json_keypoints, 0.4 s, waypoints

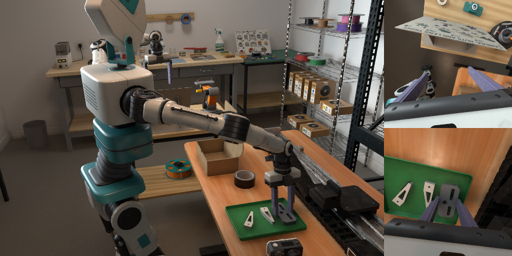R 486 -489 24, -5 -17 -98, 96 -27 0, 53. L 411 411 352, 0 0 -100, 100 0 0, 128. Base. Camera -335 -1211 825, 47 80 -39, 86 -52 -3
{"right": {"points": [491.4, -468.5, 141.7, 450.6, -478.6, 23.5, 520.7, -498.6, 23.5]}, "left": {"points": [410.7, 410.8, 471.5, 484.6, 411.1, 351.5, 336.6, 410.9, 351.5]}, "base": [0.0, 0.0, 0.000]}

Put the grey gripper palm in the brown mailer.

{"right": {"points": [486.7, -457.3, 172.7, 451.2, -470.4, 54.6, 512.4, -485.0, 54.5]}}
